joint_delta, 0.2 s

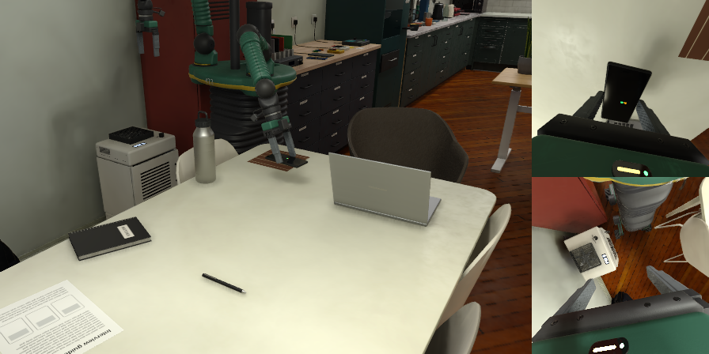R joints -6 0 -6 108 0 72 -1, 394 -198 402, 1 0 -100, 0 100 0, 110. L joints 30 65 -27 67 10 36 46, 446 692 119, -1 39 -92, -100 -4 -1, 71. Torso joints 650. Base. Camera 1711 1732 739, -68 -62 -39, -67 74 0

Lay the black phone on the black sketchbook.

R502506498496501500497500 L495501497498499503504484 B527499502
